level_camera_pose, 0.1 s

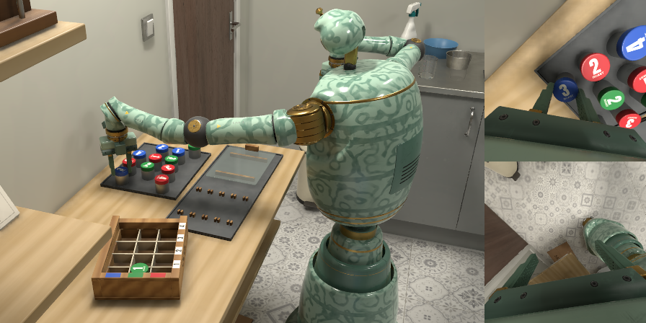R 367 829 2059, 0 100 0, 72 0 -70, 110. L -390 914 1598, 0 100 0, 93 0 36, 43. Base. Camera 1820, 0 48 88, 100 -1 0
R592707765500600500572500430110 L402728650500600500593500536043 B500500500

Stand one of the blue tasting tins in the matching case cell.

L402728650500600500593500536033
